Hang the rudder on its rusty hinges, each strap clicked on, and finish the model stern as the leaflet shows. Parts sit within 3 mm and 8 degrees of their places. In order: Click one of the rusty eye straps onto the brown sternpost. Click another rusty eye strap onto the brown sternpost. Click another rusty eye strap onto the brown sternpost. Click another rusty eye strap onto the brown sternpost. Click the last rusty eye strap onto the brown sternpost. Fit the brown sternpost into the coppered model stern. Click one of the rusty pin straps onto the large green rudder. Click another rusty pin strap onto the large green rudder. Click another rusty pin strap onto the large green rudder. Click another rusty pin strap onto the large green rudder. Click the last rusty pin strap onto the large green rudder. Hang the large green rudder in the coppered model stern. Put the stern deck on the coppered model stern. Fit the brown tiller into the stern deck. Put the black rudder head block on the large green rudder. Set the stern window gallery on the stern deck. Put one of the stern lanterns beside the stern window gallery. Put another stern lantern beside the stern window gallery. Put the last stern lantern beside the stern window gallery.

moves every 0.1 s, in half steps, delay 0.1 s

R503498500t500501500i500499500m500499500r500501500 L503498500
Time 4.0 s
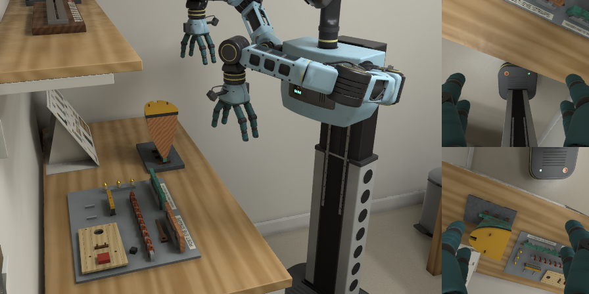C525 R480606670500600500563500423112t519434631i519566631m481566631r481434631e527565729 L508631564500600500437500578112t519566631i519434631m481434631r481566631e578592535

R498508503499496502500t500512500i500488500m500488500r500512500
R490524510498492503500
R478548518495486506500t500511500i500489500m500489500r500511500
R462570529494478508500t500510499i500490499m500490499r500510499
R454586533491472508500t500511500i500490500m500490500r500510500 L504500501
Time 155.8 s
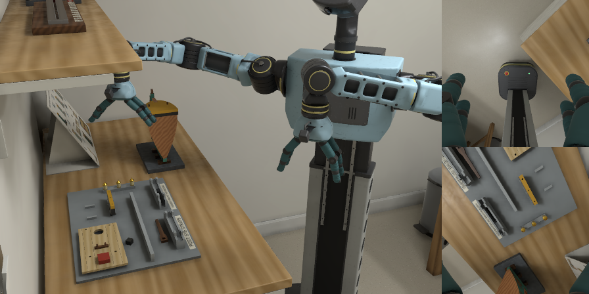C525 R425638589499600493402501521112t518408614i519592615m481593614r481408614e475599650 L550631497500600500410500544112t519566631i519434631m481434631r481566631e625592501

B546522500
B542520500
B537517500
B531515500
B525513500
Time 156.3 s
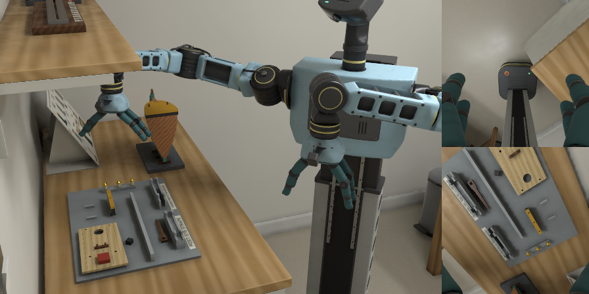C525 R424638563499600493402501521112t518408614i519592615m481593614r481408614e475599624 L550631471500600500410500544112t519566631i519434631m481434631r481566631e625591475

B520510500
B514506500
B508503500
hold
hold
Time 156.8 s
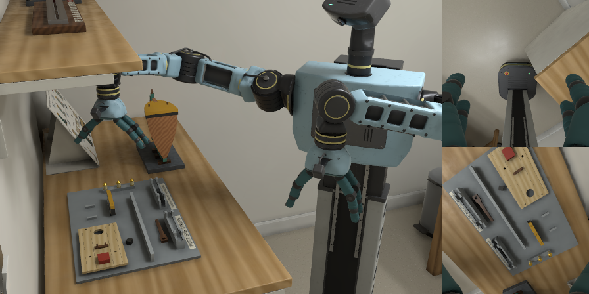C525 R424638552499600493402501521112t518408614i519592615m481593614r481408614e475599613 L550631460500600500410500544112t519566631i519434631m481434631r481566631e625591464

hold
hold
hold
hold
hold
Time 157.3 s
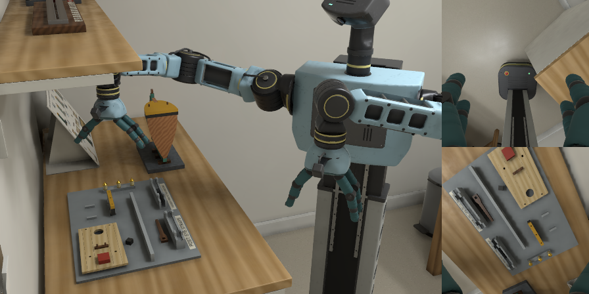C525 R424638553499600493402501521112t518408614i519592615m481593614r481408614e474599613 L550631461500600500410500544112t519566631i519434631m481434631r481566631e625592464

hold
R500498497500512500500t500505503i500495504m500495504r500505504
R496502489503526500500t500513509i500487509m500487509r500513509
R487510475503546500500t500513508m500487508
R480520467503562500500t500512508i500488507m500488507r500512507
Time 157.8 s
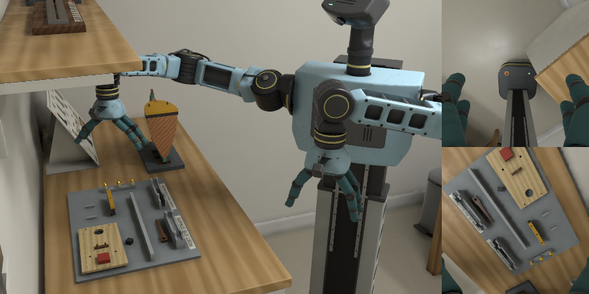C525 R424638552499600493404501527112t518413618i519589617m481589617r481411617e474600612 L550631461500600500410500544112t519566631i519434631m481434631r481566631e625592464

R477530462500574500500t500509505i500491505m500490505r500509505
R478540463500580500500t500506504i500492505m500493505r500508505
R482550468502584501500i500495503
R484556472503584500500t500501500i500498501m500501500r500502501
R486558476502584501500t500501500i500499501m500498501r500501501
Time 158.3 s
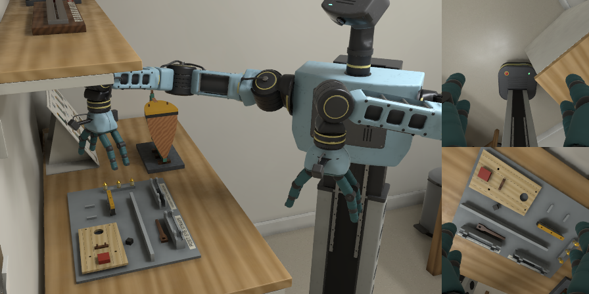C525 R419644545498600496429501571112t518427627i519574626m481575626r481426626e470607603 L550631461500600500410500544112t519566631i519434631m481434631r481566631e625592464

R489560479502584501500
R491562483500584500500m500498501
R492562484500584500500
R493562487500584500500
R493562487500584500500
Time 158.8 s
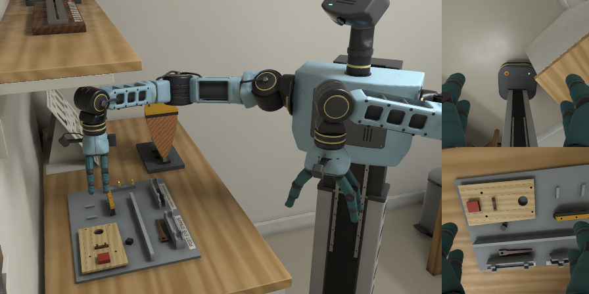C525 R416656540497600499477500597112t518427627i519573627m481573627r481426627e468613597 L550631461500600500410500544112t519566631i519434631m481434631r481566631e625592464

R494562488500584500500
R494564488498584499500
R496564489498584499500
R496564492498584499500
R498564493498584499500
